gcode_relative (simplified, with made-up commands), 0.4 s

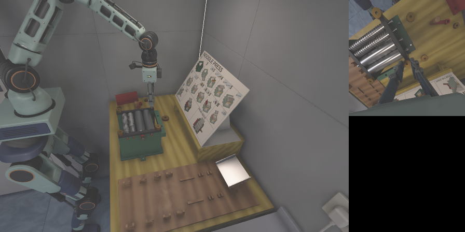R 525 -21 193, 0 0 -100, 26 96 0, 23. Base. Camera 403 -780 700, 24 75 -62, 96 -28 4

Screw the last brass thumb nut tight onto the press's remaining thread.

G91 G1 X-0.6 Y-0.5 Z-6.5 A0.0 B0.0 C0.0 S11.0
